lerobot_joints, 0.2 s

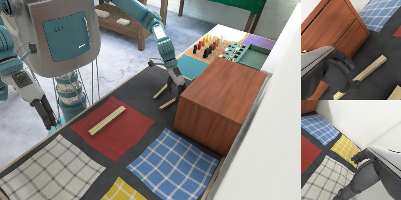R joints 38 25 2 121 27 -113 12, 491 -310 226, 0 0 -100, 100 0 0, 96, tips 15 -12 123, 21 106 124, 4 106 125. L joints 55 39 -58 86 36 -59 39, 594 234 45, -1 0 -100, -100 9 1, 34, tips 15 -22 124, 22 -71 125, 4 -71 125. Torso joints 315. Base. Camera 1003 -429 687, -48 57 -67, 73 68 6
{"right_j1.pos": 37.8, "right_j2.pos": 24.6, "right_j3.pos": 2.1, "right_j4.pos": 121.3, "right_j5.pos": 27.0, "right_j6.pos": -113.1, "right_j7.pos": 11.8, "right_grip.pos": 100, "right_thumb_x.pos": 15.1, "right_thumb_y.pos": -12.0, "right_thumb_z.pos": 123.1, "right_index_x.pos": 21.2, "right_index_y.pos": 105.6, "right_index_z.pos": 124.3, "right_middle_x.pos": 4.1, "right_middle_y.pos": 106.3, "right_middle_z.pos": 125.3, "left_j1.pos": 54.8, "left_j2.pos": 38.9, "left_j3.pos": -58.4, "left_j4.pos": 85.8, "left_j5.pos": 36.5, "left_j6.pos": -59.5, "left_j7.pos": 39.0, "left_grip.pos": 36, "left_thumb_x.pos": 15.1, "left_thumb_y.pos": -22.0, "left_thumb_z.pos": 124.4, "left_index_x.pos": 21.6, "left_index_y.pos": -70.9, "left_index_z.pos": 125.4, "left_middle_x.pos": 4.0, "left_middle_y.pos": -71.3, "left_middle_z.pos": 125.4, "t1.pos": 315.2, "forward.pos": 0.0, "left.pos": 0.0, "turn_left.pos": 0.0}

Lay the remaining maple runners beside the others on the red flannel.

{"right_j1.pos": 37.8, "right_j2.pos": 24.6, "right_j3.pos": 2.1, "right_j4.pos": 121.3, "right_j5.pos": 27.0, "right_j6.pos": -113.1, "right_j7.pos": 11.8, "right_grip.pos": 100, "right_thumb_x.pos": 15.0, "right_thumb_y.pos": -12.0, "right_thumb_z.pos": 123.1, "right_index_x.pos": 21.2, "right_index_y.pos": 105.6, "right_index_z.pos": 124.3, "right_middle_x.pos": 4.0, "right_middle_y.pos": 106.3, "right_middle_z.pos": 125.3, "left_j1.pos": 54.0, "left_j2.pos": 38.7, "left_j3.pos": -58.4, "left_j4.pos": 83.7, "left_j5.pos": 36.4, "left_j6.pos": -57.3, "left_j7.pos": 38.1, "left_grip.pos": 36, "left_thumb_x.pos": 15.1, "left_thumb_y.pos": -21.6, "left_thumb_z.pos": 124.4, "left_index_x.pos": 21.6, "left_index_y.pos": -70.9, "left_index_z.pos": 125.3, "left_middle_x.pos": 4.1, "left_middle_y.pos": -71.2, "left_middle_z.pos": 125.4, "t1.pos": 315.2, "forward.pos": 0.0, "left.pos": 0.0, "turn_left.pos": 0.0}
